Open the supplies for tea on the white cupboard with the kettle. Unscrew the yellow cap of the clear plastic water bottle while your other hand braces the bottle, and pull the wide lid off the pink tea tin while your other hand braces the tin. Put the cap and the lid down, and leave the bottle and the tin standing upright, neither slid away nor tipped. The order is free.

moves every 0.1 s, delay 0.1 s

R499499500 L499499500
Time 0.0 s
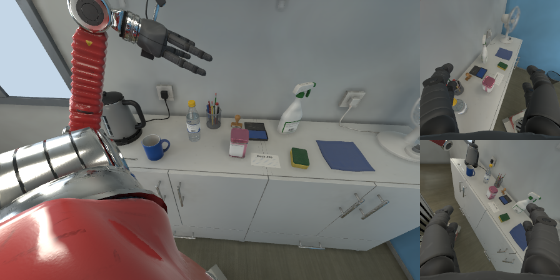C543 R603543285447551567560466573126t518426647i518574647m482574647r482426647e627570188 L492539376584545529534497406126t518574647i518426647m482426647r482574647e413585335

R496504502500501501500t500504500i500496500m500496500r500504500 L501502500500501501500t500496500i500504500m500504500r500496500
R492512507501502502500t500507500i500493500m500493500r500507500 L504507501500502502500t500495500i500505500m500505500r500495500
R486522514501504503500t500510500i500490500m500490500r500510500 L507514503500503504500t500495500i500505500m500505500r500495500
R480531519502506505500t500504501i500494502m500494502r500506502 L510521506500504507500t500496500i500504500m500504500r500496500
R476536522502507506500t500514503i500478504m500478504r500522504 L512526507499505508500t500499500i500501500m500501500r500499500
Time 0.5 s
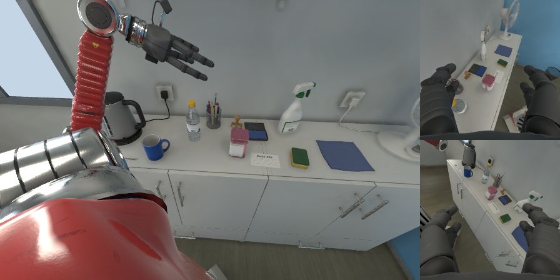C543 R597552291448548571565468569113t518435647i518564647m482564647r482436647e624578187 L495545378582551526530499405120t518568647i518432647m482432647r482568647e413585335

R474539523502507507500t500498499i500499499m500499499r500500499 L514530507499506509500t500492502i500514503m500514503r500486503
R475538523502507507500t500499499r500498498 L515531507500506509500t500501500i500501500m500501500r500499500
R474539524502507506500t500500499i500500499m500500499r500501499 L515532507500507509500t500499501i500503501m500503501r500497501
R475538523502507506500t500519501i500476500m500476500r500525500 L514530507499507509500t500489501i500516501m500516501r500484501
R475538523502507506500t500504500i500496500m500496500r500504500 L514530507499506509500t500500499i500497499m500497499r500503499
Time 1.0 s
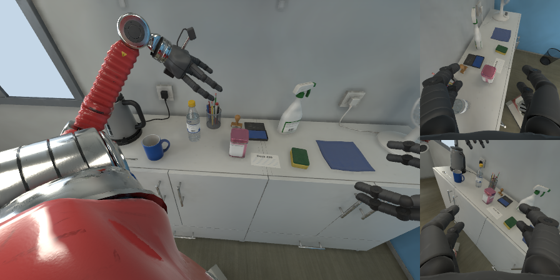C543 R584573304453539579577475558095t518442648i518554648m482554648r482447649e614595188 L503563382575565515518502402108t518563648i518440649m482440649r482560649e412581337

R475539523503507506500t500495498i500509498m500509498r500490498 L515531507500506509500t500495500i500506500m500506500r500494500
R475539523503507506500t500488498r500482498 L516531508500506509500t500507498i500488497m500488497r500512497
R475540524502508507500 L516531508499506509500
R475539523502508507500 L515530507499506509500t500505499
R475539523502507506500 L515531507500507509500
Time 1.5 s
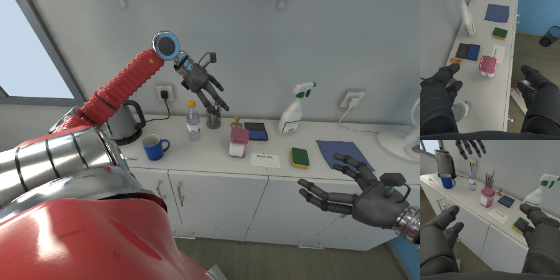C543 R572593316459531586586482548109t518437646i518562647m482562647r482438647e601608191 L510579385565576507507502400113t518565647i518436647m482436647r482564647e412575341

R474540523502507506500 L515531507500507509500i500499500m500499500r500501500
R475538523502507506500 L515530508500506509500e514487515
R475539523502507506500 L515530508500506509500e522502514
R475539524502508506500 L515528507500506508500
R475538523502508506500 L513525506500505507500
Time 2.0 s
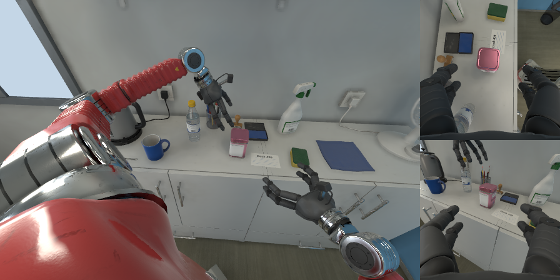C543 R558615329467523592593491536110t518437646i518563646m482563646r482437647e581621195 L518597389550586499494502400116t518566647i518434646m482434646r482566646e419566349

R476535521502507506500 L511522504500504506500
R481528517501505505500 L509517503500503505500
R486522513501504504500 L507513502500503504500
R491514509501503502500 L505508502500502503500
R493508505500502501500 L502505501500501502500
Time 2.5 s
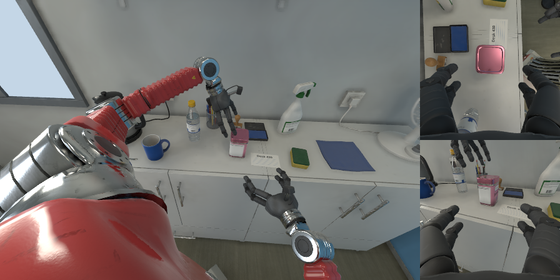C543 R548631339475517595597499525110t518437646i518563646m482563646r482437647e563626201 L524608392541591494487500401116t518566647i518434646m482434646r482566646e432574353

hold
hold
hold
hold
hold
hold
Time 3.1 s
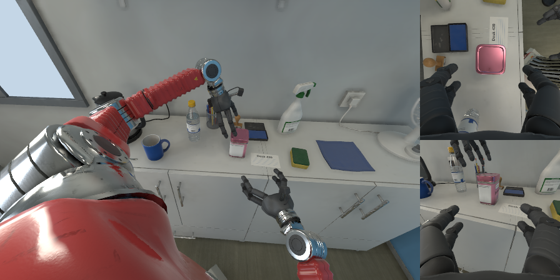C543 R547632340476518595597500525110t518437646i518563646m482563646r482437647e561626202 L524609392540591495486500401116t518566647i518434646m482434646r482566646e432574353

R500498499 L499498499
hold
R499498500
R499498500 L500498500
hold
L501501499t500497500i500503500m500503500r500497500
L504510498t500494500i500505500m500505500r500495500
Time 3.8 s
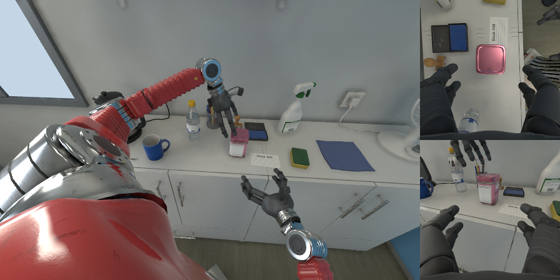C543 R547632340476518595597500525110t518437646i518563646m482563646r482437647e561626202 L524609392540591495486500401116t518566647i518434646m482434646r482566646e432574353

L509520498i500505500m500505500r500495500
L514530498i500505500m500505500r500495500
L516535497t500498500i500505500m500505500r500495500
L515533497i500505500m500505500r500495500
L512526498t500498500i500506500m500506500r500494500
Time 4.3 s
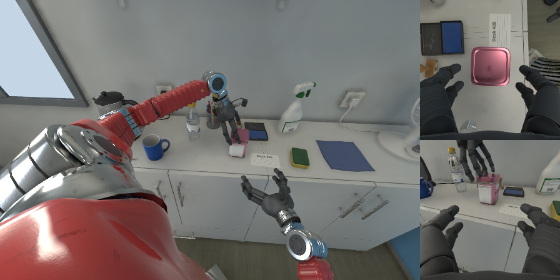C543 R547632340476518595597500525110t518437646i518563646m482563646r482437647e561626202 L529621391540591494486500401103t518560647i518441646m482441646r482559646e437580352

L508518498t500497500i500506500m500506500r500494500
L506511498t500497500i500506500m500506500r500494500
L502505499500501500500t500496500i500506500m500506500r500494500
Lt500496500i500506500m500506500r500494500
Lt500496500i500506500m500506500r500494500
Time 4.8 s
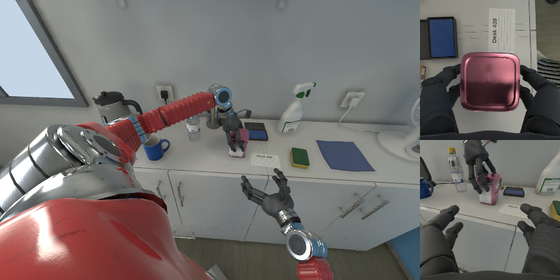C543 R547632340476518595597500525110t518437646i518563646m482563646r482437647e561626202 L534631390540591494486500401089t518555647i518450646m482450646r482550646e441584351

Lt500496500i500506500m500506500r500494500
Lt500495500i500506500m500506500r500494500
Lt500495500i500505500m500505500r500495500
Lt500495500i500505500m500505500r500499500
Lt500495500i500500501m500500501
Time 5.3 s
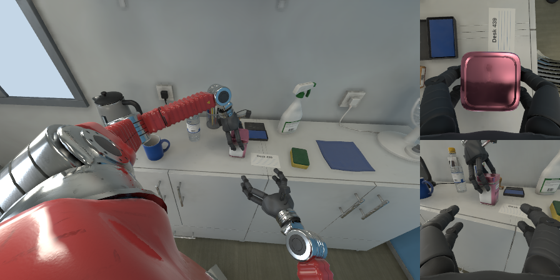C543 R547632340476518595597500525110t518437646i518563646m482563646r482437647e561626202 L534631390540591494485500401076t518549647i518457646m482457646r482544646e440584351

Lt500496500
Lt500499500i500502500m500502500r500498500
Lt500496500i500512499m500512499r500490500
Lt500489499i500522496m500522496r500480498
Lt500481498i500530494m500530494r500470495
Lt500481497r500470494
Lt500482498i500529494m500529494
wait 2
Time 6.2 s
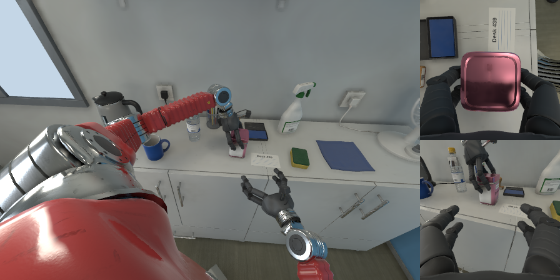C543 R547632340476518595597500525110t518437646i518563646m482563646r482437647e561626202 L534631390540592494485500401068t519543646i518459647m482459646r482542646e440584351

L500492499
L500486498500499499500
L500483494500495499500
L500484489500492500500e494500498
L501488484500488500500
L502494481500486500500
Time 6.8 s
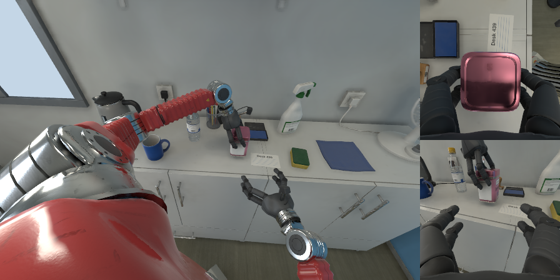C543 R547632340476518595597500525110t518437646i518563646m482563646r482437647e561626202 L534626388541591497492500400068t519543646i518459647m482459646r482542646e439583350

L502498480500486500500
L502498481500486500500
L502499482499487500500
L501501485499490500500
L500506490500493500500
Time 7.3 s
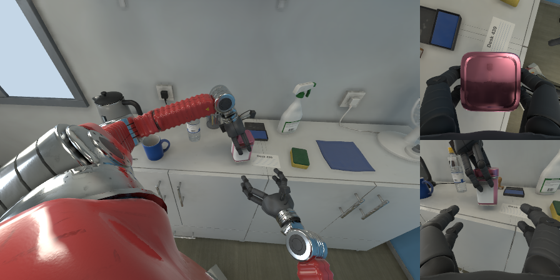C543 R547632340476518595597500525110t518437646i518563646m482563646r482437647e561626202 L535625377540591508520500402068t519543646i518459647m482459646r482542646e435586348

L500512493500496500500
L500512496500498499500
L500509499
L499504499500500500500
hold
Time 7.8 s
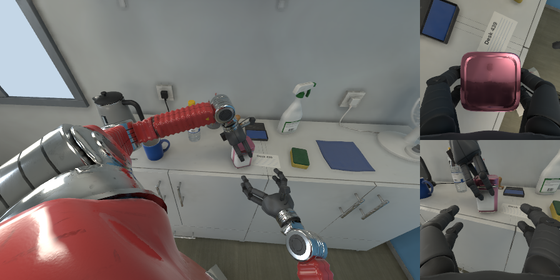C543 R547632340476518595597500525110t518437646i518563646m482563646r482437647e561626202 L535631375540591510526499403068t519543646i518459647m482459646r482542646e434588346

hold
hold
R496500509t500507500i500496500m500496500r500503500 L500499500t500492499i500515498m500515498r500485498
R493502520t500508500i500495500m500495500r500504500 Lt500499500i500500501m500500501r500499500
R489504533i500494500m500494500r500504500 Lt500501500i500499500m500499500r500501500
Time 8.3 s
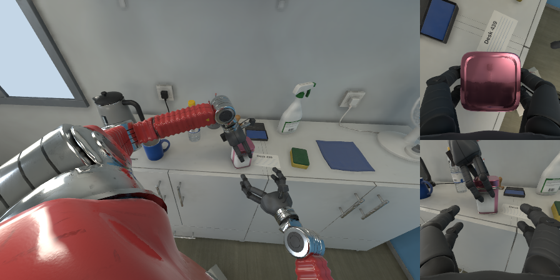C543 R546633344476518595597500525102t518442646i518560646m482560646r482439647e561625206 L536631375540591510525500403069t519543646i518458647m482458647r482543646e434588346

R487505541t500502500i500494500m500494500r500505500
R485506543500499501500i500494500m500494500r500505500 Lt500501500i500500499m500500499r500501500
R486505539i500494500m500494500r500505500e513478543 Lt500501500r500501500
R489504534t500502500i500494500m500494500r500505500e516476540 Lt500505500i500495500m500495500r500505500
R492503527t500503500i500494500m500494500r500505500e512477533 Lt500509500i500490500m500490500r500509500
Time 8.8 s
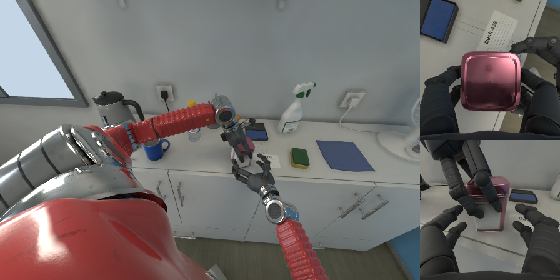C543 R539636365475517595597501525091t518445646i518551646m482551646r482446647e564615228 L535631375540591510525500403074t519546646i518456646m482456646r482545646e434588346

R493502519t500504500i500494500m500494500r500505500 Lt500512500i500488500m500487500r500510500
R495501512t500504500i500494500m500494500r500505500 Lt500511500i500488500m500488500r500511500
R498500506t500504500i500494500m500494500r500505500 Lt500506500
Rt500504500i500495500m500495500r500505500 Lt500502500
Rt500504500i500495500m500495500r500505500
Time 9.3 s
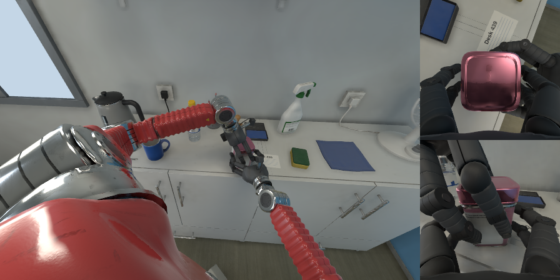C543 R537637372475517595597501525078t518450646i518544646m482544646r482453647e566609237 L536631375540591510525500403102t519559646i518442647m482442647r482558646e434588346

Rt500504500i500495500m500495500r500505500
Rt500504500i500499500m500500501r500505500 L500495499500500503500
Rt500505500m500501500r500501500 L500490500499500506500
Rt500505500 L501485500498500509500
Rt500510499i500482498m500482497r500516498 L501482500497500511500
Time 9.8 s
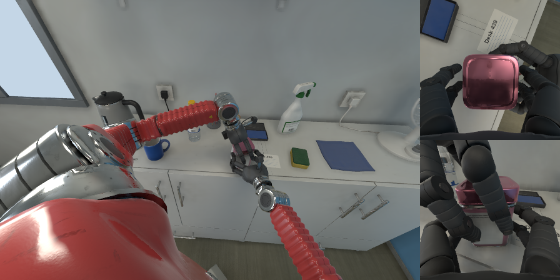C543 R537637372475517595597501525071t518455646i518543646m482543647r482455647e566609237 L536629375534594509525500403102t519559646i518441647m482441647r482559646e436587347

Rt500522497i500465492m500465492r500534493 L501483500497500511500
Rt500532493i500453484m500453484r500546486 L501485500497500509500
R500499499i500455485m500455485 L501488500498500507500
L500491500499500505500
hold
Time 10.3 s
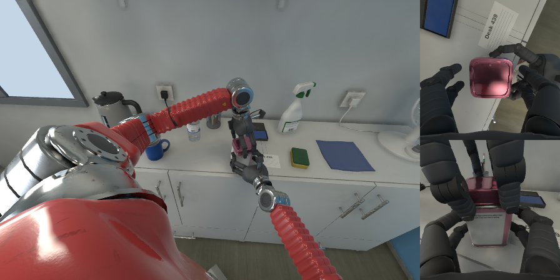C543 R537637372475517595597501525067t518457646i518540646m482540646r482457646e566609237 L536622375518598504525500403102t519559646i518441647m482441647r482559646e448585352

hold
hold
Lt500494500i500503500m500504500r500496500
Lt500492500i500505500m500505500r500495500
Lm500505500r500495500
Lt500498500i500505500m500505500r500494500
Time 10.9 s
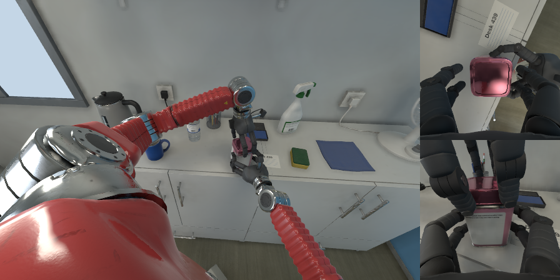C543 R537637372475517595597501525067t518457646i518540646m482540646r482457646e566609237 L536621375517598504525500403093t519553646i518444647m482445646r482555646e449584353

Li500505500m500505500r500494500
Li500505500m500505500r500494500
Lt500498500i500505500m500505500r500494500
Lt500497500i500505500m500505500r500499500
Lt500496500i500505500m500505500
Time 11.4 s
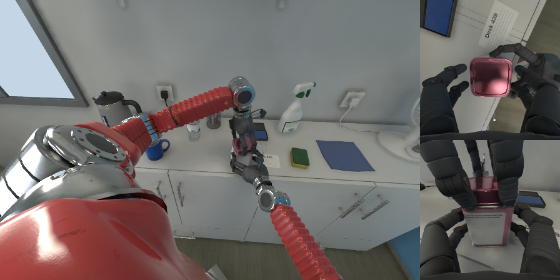C543 R537637372475517595597501525067t518457646i518540646m482540646r482457646e566609237 L536621375517598504525500403084t519551646i518451647m482451646r482549646e449584353

Lt500496500i500505500m500505500
Lt500496500i500505500m500505500
Lt500501500i500501500m500501500r500499500
Lt500489500i500517499m500517499r500481500
Lt500476498i500534494m500534494r500464495
Lt500466494i500546487m500546487r500452488
hold
